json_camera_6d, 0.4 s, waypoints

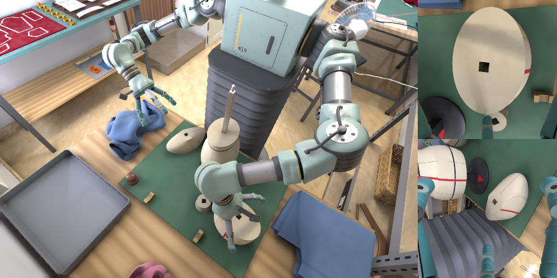R -181 -101 776, 56 78 27, -37 -6 93, 142, tips 0 -81 146, 71 41 146, -71 41 147. L 84 242 656, 31 62 72, -14 78 -61, 142, tips 0 98 136, 85 -49 136, -85 -49 136. Base. Camera 767, 6 -58 -82
{"right": {"position": [-0.181, -0.101, 0.776], "rotation": [-0.743, 0.619, -0.254, -0.369, -0.062, 0.927], "gripper": 0.142, "thumb": [0.000, -0.081, 0.146], "index": [0.071, 0.041, 0.146], "middle": [-0.071, 0.041, 0.147]}, "left": {"position": [0.084, 0.242, 0.656], "rotation": [0.942, -0.089, -0.325, -0.136, 0.782, -0.608], "gripper": 0.142, "thumb": [0.000, 0.098, 0.136], "index": [0.085, -0.049, 0.136], "middle": [-0.085, -0.049, 0.136]}, "base": [0.000, 0.000, 0.000]}

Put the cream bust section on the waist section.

{"right": {"position": [-0.180, -0.100, 0.776], "rotation": [-0.743, 0.619, -0.254, -0.370, -0.064, 0.927], "gripper": 0.142, "thumb": [0.000, -0.082, 0.146], "index": [0.071, 0.041, 0.146], "middle": [-0.071, 0.041, 0.146]}, "left": {"position": [0.070, 0.245, 0.643], "rotation": [0.858, -0.494, -0.141, 0.321, 0.730, -0.604], "gripper": 0.142, "thumb": [0.000, 0.098, 0.136], "index": [0.085, -0.049, 0.136], "middle": [-0.085, -0.049, 0.136]}, "base": [0.000, 0.000, 0.000]}
